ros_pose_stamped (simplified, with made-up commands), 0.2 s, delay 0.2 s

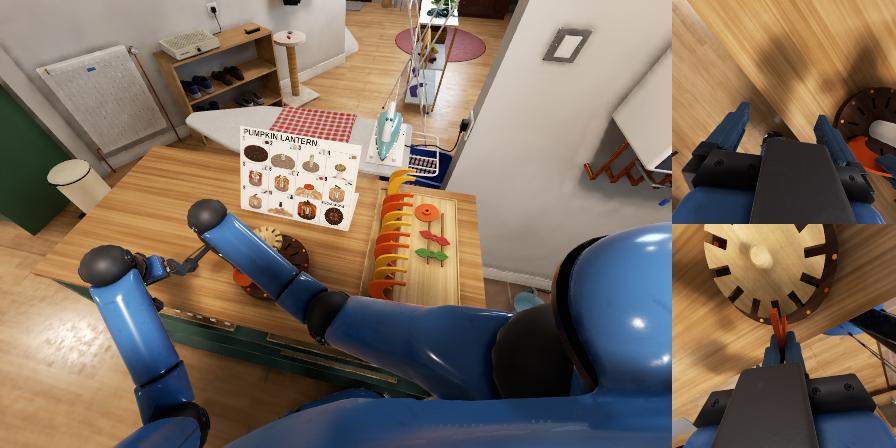R 524 113 1012, 2 -3 -100, -78 -63 0, 9. L 537 312 1029, 37 8 -93, 21 -98 0, 94. Base. Camera 102 -23 1681, 57 -18 -80, -30 -95 0
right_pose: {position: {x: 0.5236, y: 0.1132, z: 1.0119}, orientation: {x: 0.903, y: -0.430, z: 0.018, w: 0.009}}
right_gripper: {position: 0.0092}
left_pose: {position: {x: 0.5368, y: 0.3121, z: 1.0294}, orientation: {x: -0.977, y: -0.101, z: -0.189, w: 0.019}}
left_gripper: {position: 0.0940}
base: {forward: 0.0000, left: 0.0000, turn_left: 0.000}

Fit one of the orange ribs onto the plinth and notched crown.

right_pose: {position: {x: 0.5161, y: 0.1216, z: 0.9980}, orientation: {x: 0.902, y: -0.430, z: 0.047, w: 0.023}}
right_gripper: {position: 0.0000}
left_pose: {position: {x: 0.5363, y: 0.3126, z: 1.0295}, orientation: {x: -0.976, y: -0.101, z: -0.189, w: 0.019}}
base: {forward: 0.0000, left: -0.0001, turn_left: 0.000}
